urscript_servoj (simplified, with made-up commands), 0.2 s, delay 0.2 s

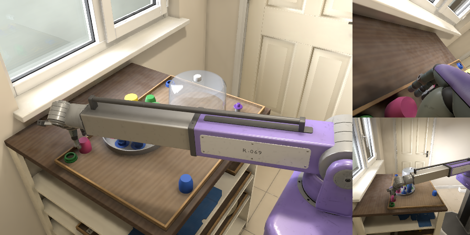R joints -16 85 304 -37 -79 82, 868 125 60, -1 -1 -100, 49 -87 0, 58, tips 15 11 122, 21 84 123, 4 84 123, -13 85 120, -28 85 106. Torso joints 688. Base. Camera 37 669 856, 47 -64 -61, -82 -57 -3
servoj([-0.2786, 1.4862, 0.304, -0.6440, -1.3743, 1.4262])
rq_move(96)
set_thumb([0.015, 0.011, 0.122])
set_index([0.021, 0.084, 0.123])
set_middle([0.004, 0.084, 0.123])
set_ring([-0.013, 0.085, 0.120])
set_little([-0.028, 0.085, 0.106])
set_torso([0.688])
set_base([0.000, 0.000, 0.0000])

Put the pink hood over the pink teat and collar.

servoj([-0.2787, 1.4591, 0.306, -0.6476, -1.3522, 1.4434])
rq_move(95)
set_base([0.000, 0.000, -0.0001])
